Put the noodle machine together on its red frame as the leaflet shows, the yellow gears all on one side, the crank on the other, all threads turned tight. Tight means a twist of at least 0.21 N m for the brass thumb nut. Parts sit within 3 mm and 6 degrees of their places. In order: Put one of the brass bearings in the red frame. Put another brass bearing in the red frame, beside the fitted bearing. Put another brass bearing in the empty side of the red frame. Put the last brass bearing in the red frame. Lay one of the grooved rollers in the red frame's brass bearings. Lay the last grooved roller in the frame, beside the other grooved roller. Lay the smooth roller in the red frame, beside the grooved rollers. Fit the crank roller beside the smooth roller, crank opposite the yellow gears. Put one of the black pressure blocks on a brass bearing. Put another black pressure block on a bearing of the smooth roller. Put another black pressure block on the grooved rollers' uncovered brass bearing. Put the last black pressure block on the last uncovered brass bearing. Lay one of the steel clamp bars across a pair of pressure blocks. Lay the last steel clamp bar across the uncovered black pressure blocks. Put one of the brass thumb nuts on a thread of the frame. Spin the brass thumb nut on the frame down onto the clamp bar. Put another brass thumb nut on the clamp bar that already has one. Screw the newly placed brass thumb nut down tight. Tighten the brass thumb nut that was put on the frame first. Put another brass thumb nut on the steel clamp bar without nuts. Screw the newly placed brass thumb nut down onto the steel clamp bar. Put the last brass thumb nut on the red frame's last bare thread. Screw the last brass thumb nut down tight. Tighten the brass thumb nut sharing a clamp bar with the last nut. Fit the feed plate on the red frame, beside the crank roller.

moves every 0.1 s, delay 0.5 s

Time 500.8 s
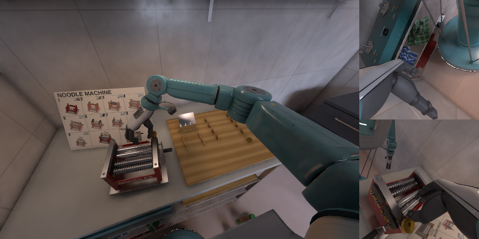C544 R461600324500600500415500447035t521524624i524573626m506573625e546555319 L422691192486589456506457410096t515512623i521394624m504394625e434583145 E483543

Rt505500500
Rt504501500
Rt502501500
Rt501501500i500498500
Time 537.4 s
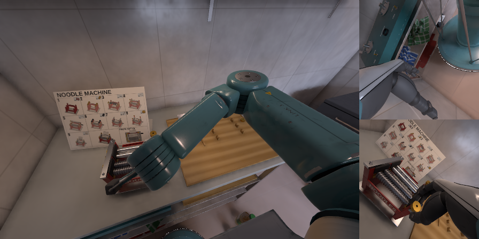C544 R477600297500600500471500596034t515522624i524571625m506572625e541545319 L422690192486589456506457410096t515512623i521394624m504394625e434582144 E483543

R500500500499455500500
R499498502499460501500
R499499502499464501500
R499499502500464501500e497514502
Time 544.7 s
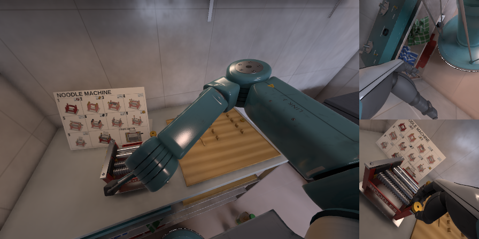C544 R476600297500600500471500596016t502532622i524559624m508565625e539539318 L422690192486589456506456410096t515512623i521394624m504394625e434583144 E483543

Rt502499500i500503500m500502500
Rt503494500i500505500m500504499
Rt509491502i500508501m499506500
Rt510493502i500507501m499504500
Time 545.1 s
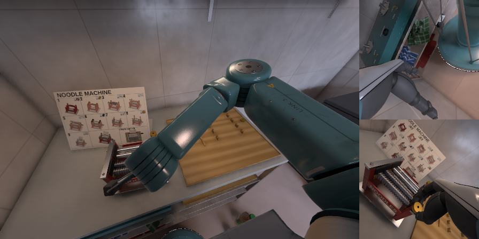C544 R476600297500600500472500596019t501530622i524560625m508566625e538538318 L422691192486589456506457410096t515512623i521394624m504394625e434583144 E483543

Rt508497502i500505501m499501501
R500500500500498500500t505500501m499499500
R502500501500481500500
R505500502499461500500t502501500i500501500
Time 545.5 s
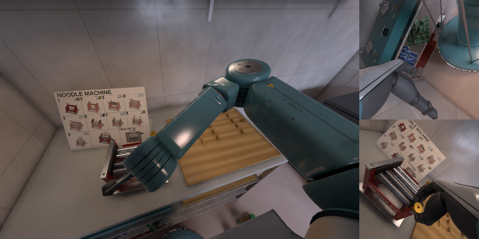C544 R476600297500600500472500596027t503526622i524565624m508570625e538538318 L422691192486589456506457410096t515512623i521394624m504394625e434583144 E483543

R506500502499451500500e556492505
R503500501500451500500t501503500i500497500m500498500e550492501
R500499500500467501500t501509500i500491500m500492500
R500499500500486501500t501512500i500488500m500488500
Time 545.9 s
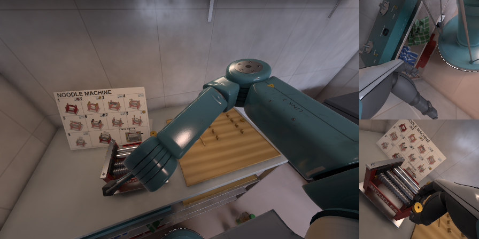C544 R476600297500600500471500596036t513521624i524571625m507573626e538538318 L422691192486589456506457410096t515512623i521394624m504394625e434583144 E483543

R500500500t500512500i500489500m500488500
Rt500503499i499497499m500498499
Rt501516494i498493497m500494496
Rt503528488i497488494m499489493
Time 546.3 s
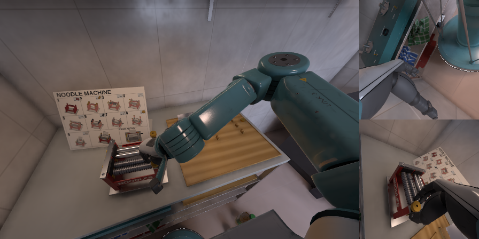C544 R477600297501600500416501555032t515523624i524570625m506571625e558535320 L422690192486589456506457410096t515512623i521394624m504394625e434582144 E483544

Rt504532486i497485494m499485493
R500500500500502500500t504530488
R499500500500516500500t504530488i497484495m500485494
R498500500500532500500e469503501
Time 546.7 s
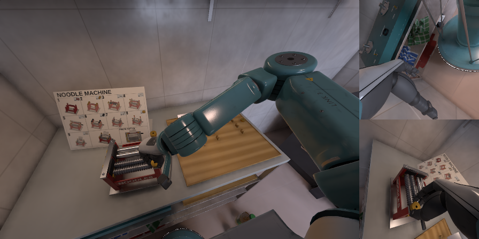C544 R477600297500600500413500549020t515528626i525562626m506564627e561535320 L422690192486589456506457410096t515512623i521394624m504394625e434582144 E483543

R498500500500541500500
R498500500500543500500t509531487m500484493
R498500501500543500500e454506493
R498500501500541499500t517531488i497488495m499482492e457501491
